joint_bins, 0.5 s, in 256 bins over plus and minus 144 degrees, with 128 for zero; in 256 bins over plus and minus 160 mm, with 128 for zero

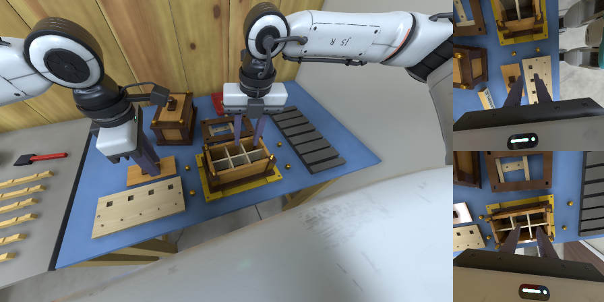R joints 100 46 -91 117 -81 92 -90, 392 -171 998, 0 0 -100, -32 -95 0, 43. L joints 96 31 -86 112 97 -95 -10, 389 89 1000, 0 0 -100, -100 2 0, 30. Torso joints 378. Base. Head -19 54. Camera 139 -24 1337, 56 -19 -81, -32 -95 0

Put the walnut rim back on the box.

124 119 124 106 124 123 164 91 128 128 128 128 128 128 128 59 130 128 128 128 128 128
